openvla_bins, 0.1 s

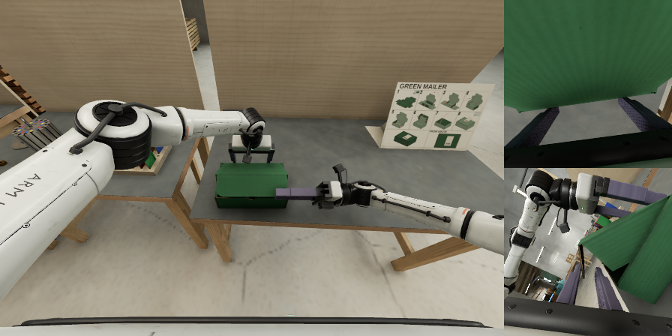R 85 83 530, -100 0 5, 5 38 93, 30. L -2 -25 704, 0 39 92, -100 0 0, 128. Base. Head 0 48. Camera 1354, 0 -66 -75

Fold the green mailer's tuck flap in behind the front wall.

128 129 127 105 132 129 69 128 128 128 128 128 128 255 128 128 128 128 128
